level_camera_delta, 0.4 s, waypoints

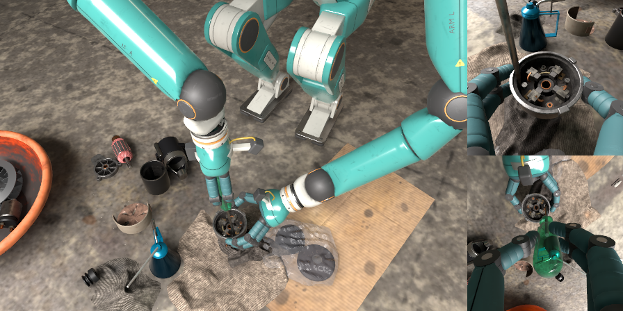R -42 576 384, 7 100 -2, 6 -3 -100, 13, tips 0 -15 145, 12 12 145, -12 18 146. L -34 765 405, -85 50 -13, -14 2 99, 72, tips 0 46 145, 12 -43 146, -12 -43 146. Camera 846, -3 78 63, 100 4 0

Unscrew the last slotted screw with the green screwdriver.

R491500498510600494487t500527486i500480490m500472486 L497499501500488500485t500466492i500529495m500528495
